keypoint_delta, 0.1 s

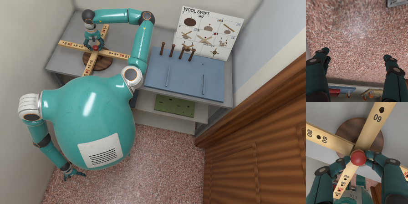R -259 955 817, -3 100 -1, 95 3 30, 34, tips 0 -25 144, 12 27 146, -12 25 146. L -429 1640 102, 10 96 -24, 99 -7 16, 126, tips 0 75 145, 12 -74 147, -12 -74 147. Base. Camera 1873, 10 90 43, 99 -11 0

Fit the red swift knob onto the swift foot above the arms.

R501500500516500481485500516t500500500i500500500m500499500 L500500500 B500500500
